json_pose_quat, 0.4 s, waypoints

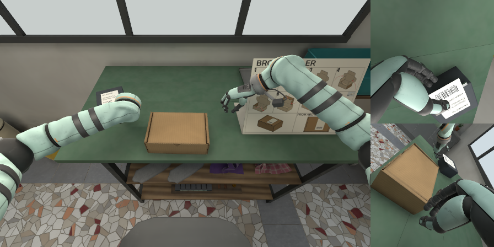R 509 -163 986, 1 8 -100, 20 98 8, 10, tips 13 28 104, 18 51 106, 3 51 105. L 557 292 940, 73 67 -14, 10 10 99, 36, tips 13 -15 105, 17 -64 105, 3 -64 105. Base. Head 0 47. Camera 115 -1 1407, 62 0 -79, 0 -100 0
{"right": {"position": [0.509, -0.163, 0.986], "rotation": [0.004, 0.099, 0.994, 0.040], "gripper": 0.010, "thumb": [0.013, 0.028, 0.104], "index": [0.018, 0.051, 0.106], "middle": [0.003, 0.051, 0.105]}, "left": {"position": [0.557, 0.292, 0.940], "rotation": [0.266, 0.304, 0.691, 0.599], "gripper": 0.036, "thumb": [0.013, -0.015, 0.105], "index": [0.017, -0.064, 0.105], "middle": [0.003, -0.064, 0.105]}, "base": [0.000, 0.000, 0.000], "head": [0.002, 0.822]}

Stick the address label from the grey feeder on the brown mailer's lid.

{"right": {"position": [0.509, -0.163, 0.985], "thumb": [0.013, 0.028, 0.105]}, "left": {"position": [0.581, 0.313, 0.916], "rotation": [0.267, 0.305, 0.691, 0.599], "gripper": 0.037, "thumb": [0.013, -0.014, 0.105], "index": [0.018, -0.064, 0.105]}, "head": [0.000, 0.821]}
